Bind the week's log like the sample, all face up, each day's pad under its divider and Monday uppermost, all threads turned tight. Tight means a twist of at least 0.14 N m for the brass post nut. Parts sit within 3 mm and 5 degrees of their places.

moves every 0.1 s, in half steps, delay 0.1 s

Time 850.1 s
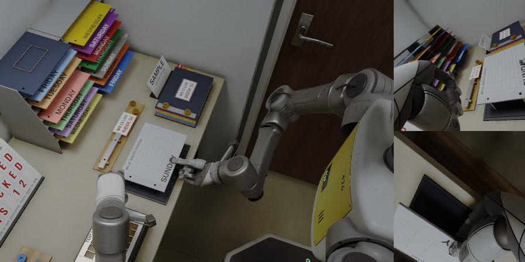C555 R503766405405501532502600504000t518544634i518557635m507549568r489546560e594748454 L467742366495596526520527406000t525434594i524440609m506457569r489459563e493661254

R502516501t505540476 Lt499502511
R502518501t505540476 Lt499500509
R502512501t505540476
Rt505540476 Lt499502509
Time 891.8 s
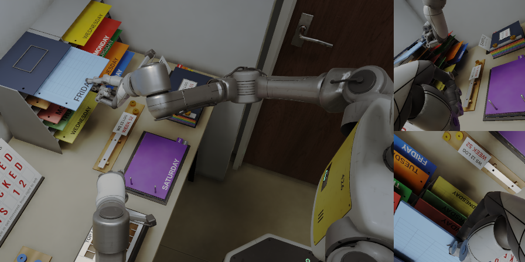C555 R444715438405504531504600498000t518545634i518558636m507549568r489546560e558726452 L467742366495596526520527406000t525434595i524441610m506457569r489459563e493661253

R593520463502500501500t505540476 Lt499499509
R586534460t505540476e547548491 Lt499501510
R583546456502500501500t505540476 Lt499500507
R580554453t505540476 Lt498504510
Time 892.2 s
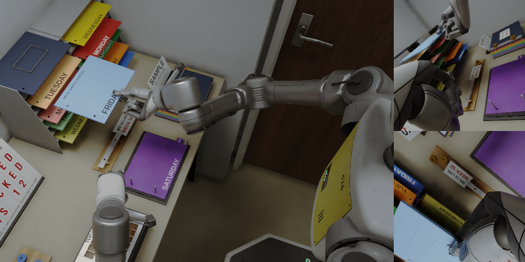C555 R465721429405503531503600499000t518545634i518558636m507549568r489546560e572738452 L467742366495596526520527406000t525433595i524441610m506457569r489459563e493662254

R578556452504502500500t505540476 Lt499501509
R578558452t505540476 Lt499500507
R577560454503500499500t505540476i510457471e557544476 Lt498503510
R577560454t505540476e562544476 Lt499501510
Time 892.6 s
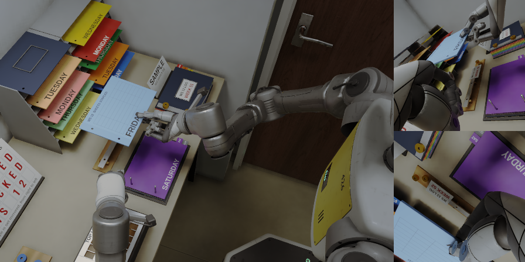C555 R482733419405503531504600501000t518545634i518558636m507549568r489546560e583747449 L467742366495596526520527406000t525434594i524441610m506457569r489459563e493661254

R577558454502500501500t505540476e561540478 Lt499500507
R577558454504500502500t505540476e560534480 Lt498504510
R571558458t505540476e558530481 Lt499501509
R555556466503500499500t505540476e550522484 Lt499500508
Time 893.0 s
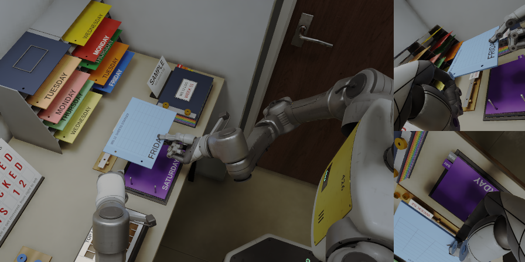C555 R496744410405503531504600503000t518545634i518558636m507549568r489546560e593753445 L467742366495596526520527406000t525434594i524441609m506457569r489459563e493662254

R535554478t505540476 Lt498503510
R519550491t505540476 Lt499501510
R510544498t505540476 Lt499501507
R504538500t505540476 Lt499502508
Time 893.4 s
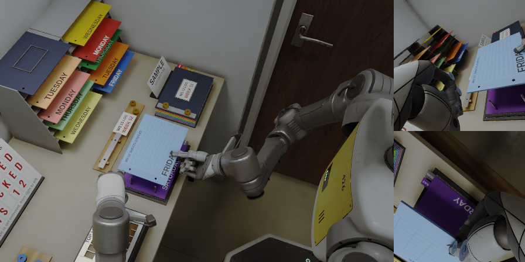C555 R504756405405503531504600504000t518545634i518558636m507549568r489546560e603757442 L467742366495596526520527406000t525434594i524441609m506457569r489459563e493662254

R502528501t505540476 Lt499501509
R502514501t505540476 Lt499502510
Rt505540476 Lt499501508
Rt505540476 Lt498504511
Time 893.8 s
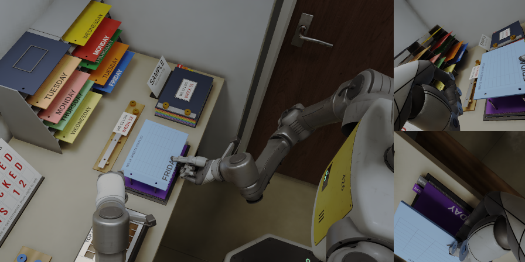C555 R504762405405503531504600504000t518545634i518558636m507549568r489546560e605757443 L467742366495596526520527406000t525433594i524441609m506457569r489459563e493662254

Rt505540476 Lt499501510
R502500501t505540476 Lt499500508
R499506502499500493500t505540476 Lt499502508
R497512503498500488500t505540476 Lt499501509
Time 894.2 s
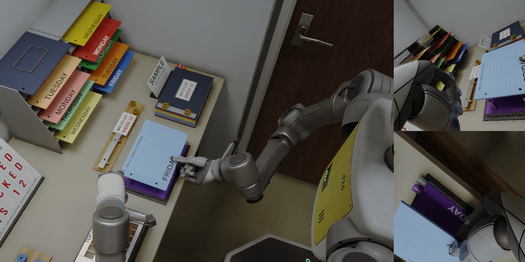C555 R504763405405504531505600504000t518545634i518558636m507549568r489546560e605757443 L467742366495596526520527406000t525433594i524441609m506457569r489459563e493662254

R497510501t505540476 Lt499502510
R500510500t505540476 Lt499501508
R502512501501500498500t505540476 Lt498504510
R502514501t505540477 Lt499501508
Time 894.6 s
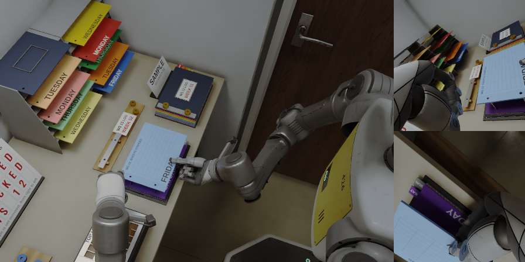C555 R503765405405509531510599503000t518545634i518558636m507549568r489546560e604757442 L467742366495596526520527406000t525433594i524441609m506457569r489459563e493662254

R502516501t505540477 Lt498503511
R503516499t505540477
R503510499t505540476
Rt505540476
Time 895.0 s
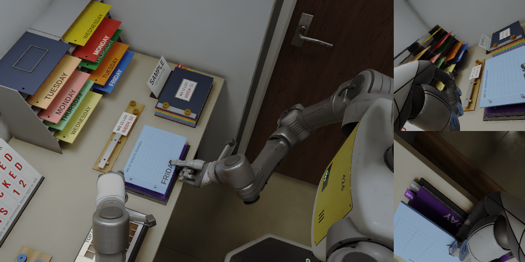C555 R503769405405509531511599503000t518545634i518558636m507549568r489546560e605757442 L467742366495596526520527406000t525434594i524441610m506457569r489459563e493662254

Rt505540476
Rt505540476 Lt499500510
R502500501498500499500t502528487i506469484 Lt499501510
R502502501493500491500t500507498i501492498 Lt499500507
R502506501488500482500t500499500i500501500 Lt498504510
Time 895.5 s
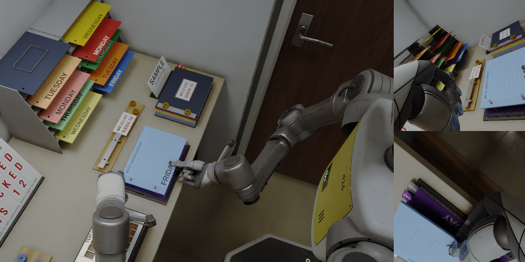C555 R503770405406511531512599502000t517544634i518557636m507549568r489546560e605758442 L467742366495596526520527406000t525433595i524441610m506457569r489459563e493662254

R502508501485502479500 Lt499501509
R504508500485502479500i500501499 Lt499500507
R517506496488500482500t500500499i500500499 Lt499503510
R529496493493500486500t500498499i500502499e506506492 Lt499501509
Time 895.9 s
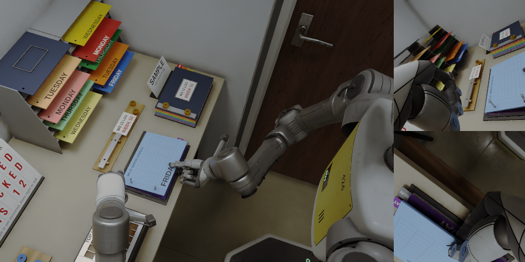C555 R504773405409528530527596492000t517542634i517560636m507549568r489546560e603757441 L467742366495596526520527406000t525434594i524441610m506457569r489459563e493662254

R536476491498500495500i500503499 Lt499500507
R531448493501500503500t500498500i500502500 Lt498503510
R516420504503500508500m500500501r500500501 Lt499501510
R497408523502500510500m500500502r500498505 Lt499500507
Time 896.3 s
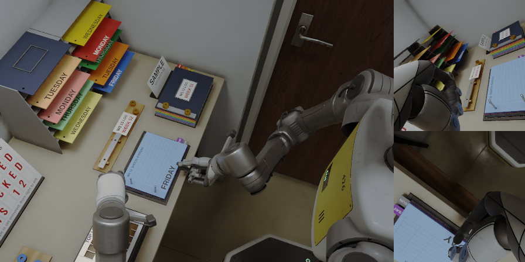C555 R510763403409530529528596491000t517540634i517563635m507549568r489546560e603758441 L467742366495596526520527406000t525434594i524441610m506457569r489459563e493662254

R475424555502502510500i500499500m500498508r500497507e474480531 Lt499502508
R460452585503502508500t500499501m500499505r500497507e488472549 Lt499500509
R450470605m500499508r500499506e497464564 Lt499502510
R446480614501500503500m499500506r500500504e501458570 Lt499501508
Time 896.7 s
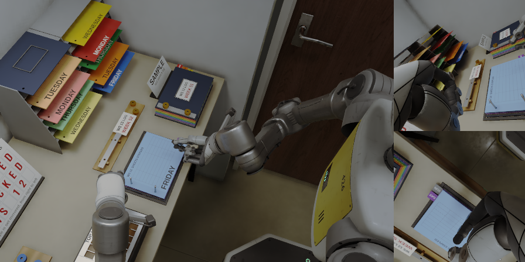C555 R502752419408525530524597492000t517539634i518562635m507547574r489543568e600752451 L467742366495596526520527406000t525433594i524441609m506457569r489459563e493662254

R446484616500500504500e503456566 Lt498504510
R444484615r500500502e501456561 Lt499501510
R444484615501500503500m500500501r500500501e499456554 Lt499500508
R445484618501500503500e495454550 Lt499502508
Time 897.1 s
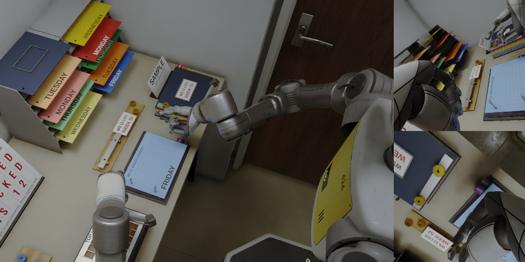C555 R490748444407523530522597492000t517539635i518562635m506547579r489543571e600743463 L467742366495596526520527406000t525433594i524441609m506457569r489459563e493661254

R446484616e491456544 Lt499501509
R445490612 Lt499502510
R446498603499500497500 Lt499501508
R450506596499500493500 Lt498504510
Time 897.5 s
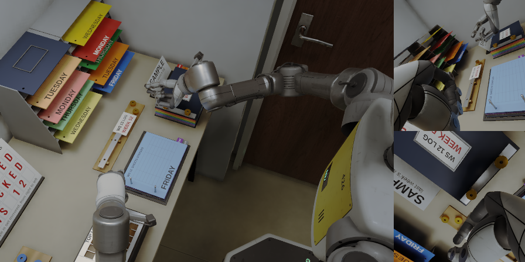C555 R478747467407523530522597492000t517539635i518562635m507547580r489543571e598733472 L467742366494596526520527406000t525433594i524441609m506457569r489459563e493661254

R450512590496500488500e456462517 Lt499501510
R453520582496500483500e447464508 Lt499501508
R453526576495500481500e440464503 Lt499502508
R458526569495500481500 Lt499501509
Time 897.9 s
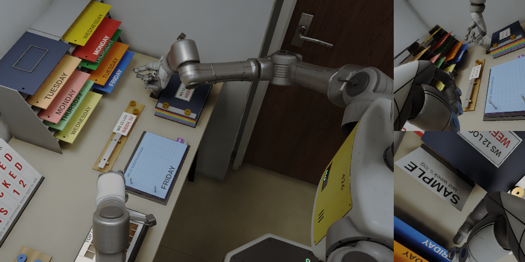C555 R469750483410532529530595490000t517539635i518562635m507547580r489543571e591727475 L467742366494596526520527406000t525433594i524441610m506457569r489459563e493661254

R466522555495500485500 Lt499502510
R477516540496500488500
R490508520 Lt499502508
Lt498504511
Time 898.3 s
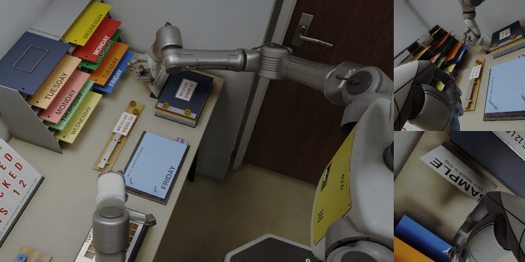C555 R462755494413542527540591487000t517539635i518562635m507547580r489543571e581721475 L467742366495596526520527406000t525434594i524441610m506457569r489459563e493661254

Lt499500508
Lt499500508
Lt499501508
Lt498504510
R501500498 Lt499500510
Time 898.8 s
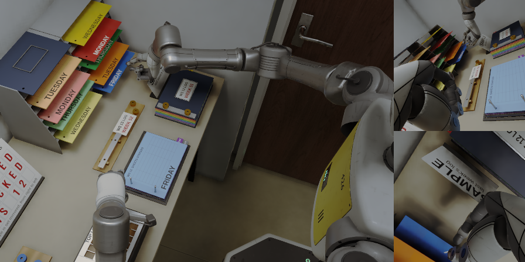C555 R462755494414542527540591487000t517539635i518562635m507547580r489543571e580720475 L467742366495596526520527406000t525434594i524441610m506457569r489459563e493661254

Lt499500507
R501498498 Lt499503510
Lt499501509
Lt499500507
Lt499501508
R497504497 Lt499500509
R490514494500502500500 Lt499502510
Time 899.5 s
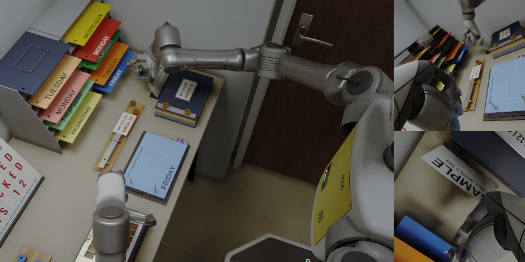C555 R462755494414542527540591487000t517539635i518562635m507547580r489543571e580720475 L467742366495596526520527406000t525434594i524441610m506457569r489459563e493661254

R484520491 Lt499501508
R484520491 Lt498504510
R486518497502500501500 Lt499501509
R487514501 Lt499500507
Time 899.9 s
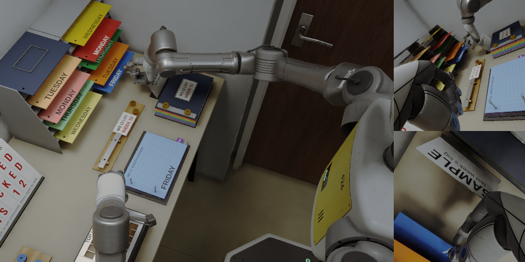C555 R458760493414542528540591487000t517539635i518562635m507547580r489543571e576722472 L467742366495596526520527406000t525434594i524441610m506457569r489459563e493661254

R488510504 Lt499502508
R488504504 Lt499501509
R488502504 Lt499502510
R488502502 Lt499501508
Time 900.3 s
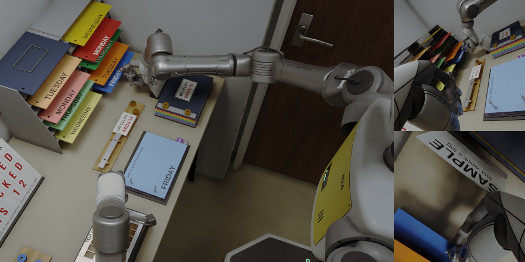C555 R455762494414542528540591487000t517539635i518562635m507547580r489543571e573721470 L467742366495596526520527406000t525433594i524441609m506457569r489459563e493661254

R493500501 Lt498504510
Lt499501510
Lt499501508
Lt499502508
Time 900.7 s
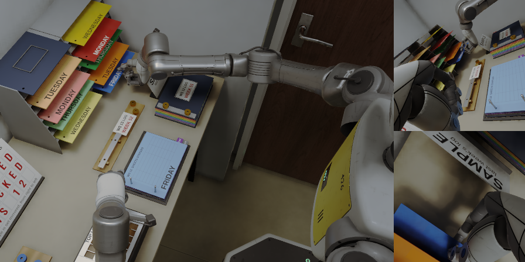C555 R454762495414542528540591487000t517539635i518562635m507547580r489543571e572721469 L467742366495596526520527406000t525433594i524441609m506457569r489459563e493661254

Lt499501509
Lt499502510
Rt501503500i500499500 Lt499501508
Rt501506500i500496500 Lt498504511
Lt499501507
Rt501505500i500496500 Lt498503510
Rt500504499i500497499 Lt498504511
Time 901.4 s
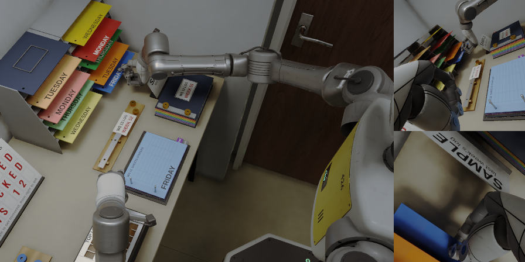C555 R454762495414542528540591487000t517543635i517560636m507547580r489543571e572721469 L467742366495596526520527406000t525434594i524441610m506457569r489459563e493661254

Rt502521491i504480491m500500498r500500498
Rt504536481i507466481m500500496r500500497
Rt506543473i508460473r500500497
Rt506540475m500500497r500500497 Lt499500510
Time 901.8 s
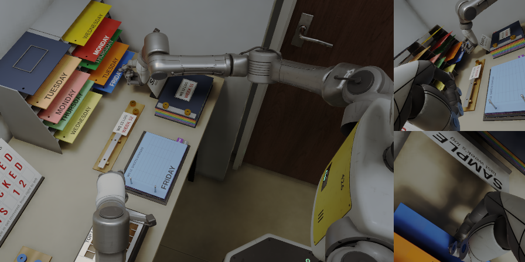C555 R454762495414542528540591487000t518546634i519558635m507547577r489543569e572721469 L467742366495596526520527406000t525435594i524441610m506457569r489459563e493661254

R508498497t505540475i508460473m500500497r500500497 Lt499501510
R520494493t505539476m500500497r500500497 Lt499500507
R535486489t505539476m500500497r500500497 Lt498504510
R550472484501500503500t505539477m500500497r500501497 Lt499501509
